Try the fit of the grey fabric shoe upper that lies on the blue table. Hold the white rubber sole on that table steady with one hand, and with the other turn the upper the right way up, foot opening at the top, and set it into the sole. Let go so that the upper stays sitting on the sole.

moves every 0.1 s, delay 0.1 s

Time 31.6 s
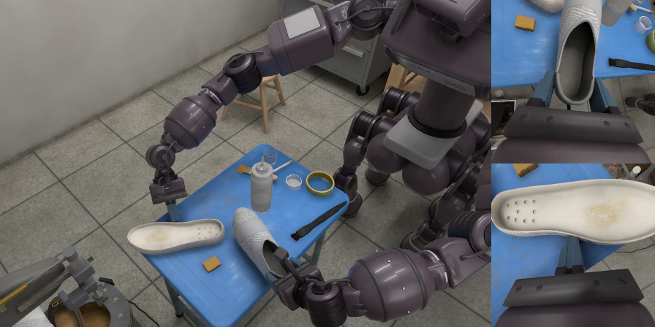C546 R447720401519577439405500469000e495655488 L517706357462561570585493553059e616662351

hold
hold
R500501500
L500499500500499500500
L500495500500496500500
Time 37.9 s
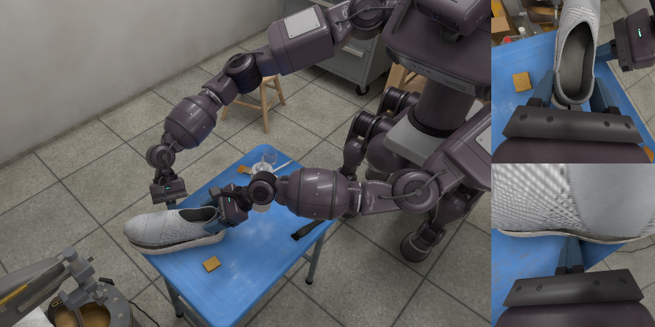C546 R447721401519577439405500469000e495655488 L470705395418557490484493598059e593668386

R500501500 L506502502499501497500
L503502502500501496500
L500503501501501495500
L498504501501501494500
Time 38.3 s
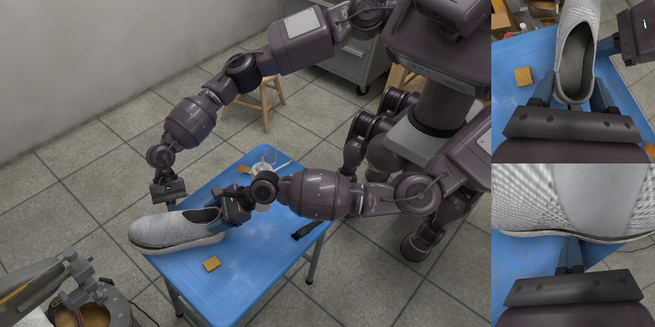C546 R447721401519577439405500469000e495655488 L472706395421560490483495598059e594670384

L498504502501501493500
L498504502501502495500
L498504501501502496500
hold
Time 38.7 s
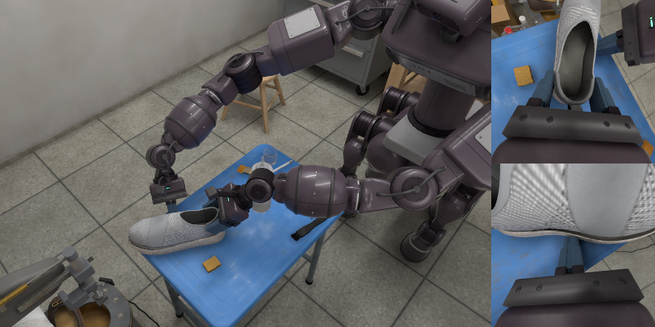C546 R448721401519577439405500470000e495655488 L471707395425566491483495599059e591666386

hold
L499504502
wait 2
L500503501
L501501501501500499500
L501501500501500497500
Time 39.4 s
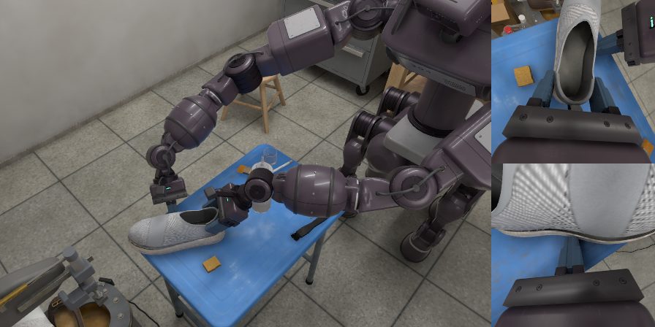C546 R448721401519577439405500469000e495655488 L471707395426567491484496599059e591666386

L501502500502500496500
L499503500502500496500
L499503500501500496500
hold
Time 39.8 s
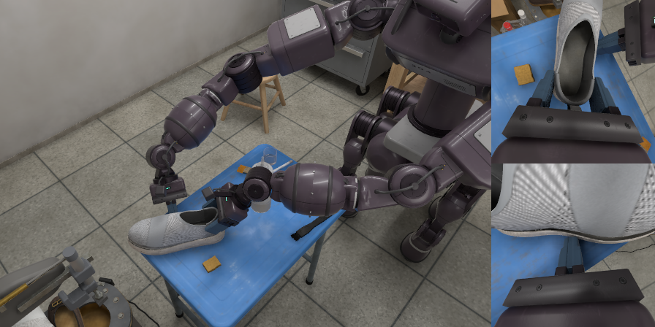C546 R448721401519577439405500469000e495655488 L471707395429570491483495598059e590665386

L499503500
hold
hold
L501501500500499501500
L503499500499498503500
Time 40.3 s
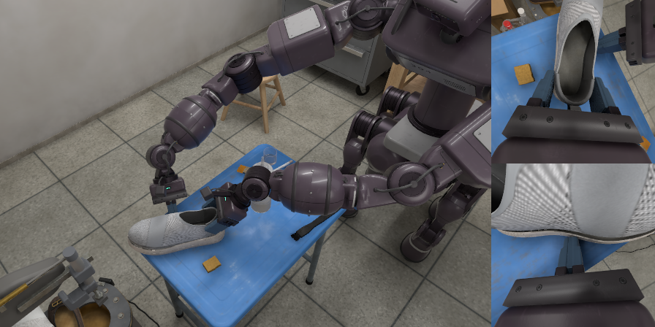C546 R448721401519577439405500469000e495655488 L471707395430570491483496598059e589664387

L505498500499498504500
L505498500e506503492
L503499500e502499494
L501500500500500499500e500499497
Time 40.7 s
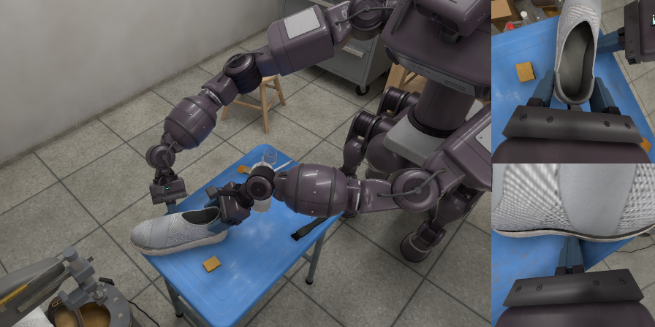C546 R447720401519577439405500469000e495655488 L473706395427568489481496598059e592666384

L501501500e500501500
hold
hold
hold
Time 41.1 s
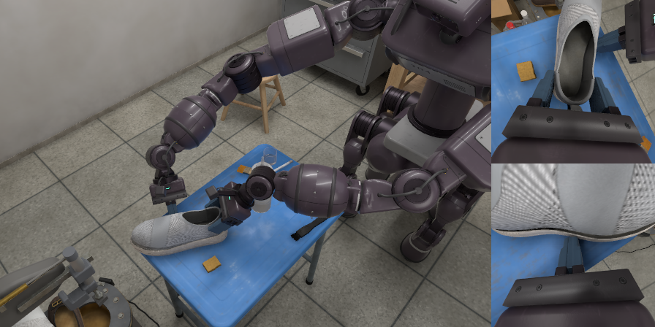C546 R447721401519577439405500469000e495655488 L473706395428569489482496598059e592666384

hold
hold
hold
R500496501
R500492501
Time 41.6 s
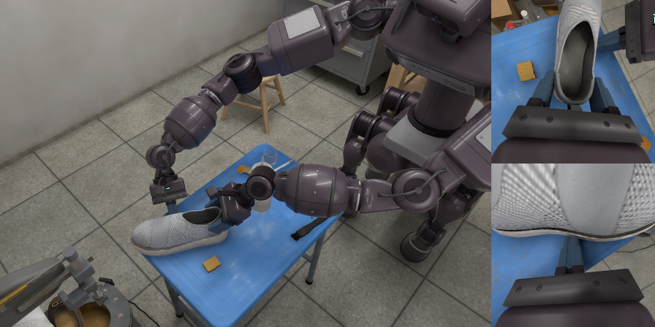C546 R448721401519577439405500469000e495655488 L473706395428569489482496598059e592666384

R500492499
R501496495
R502502495
R501505497
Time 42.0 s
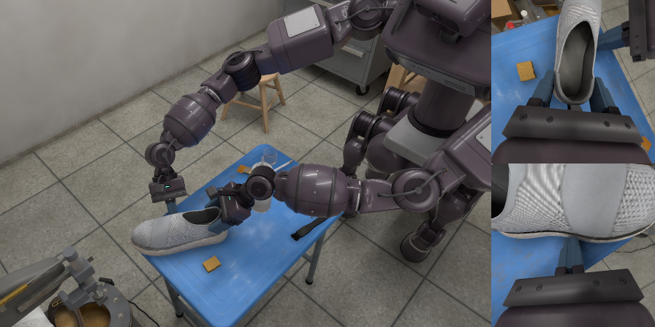C546 R448718400519577439405500469000e495654489 L473706395428569489481496598059e592666384

R500506500
R500505499
hold
hold
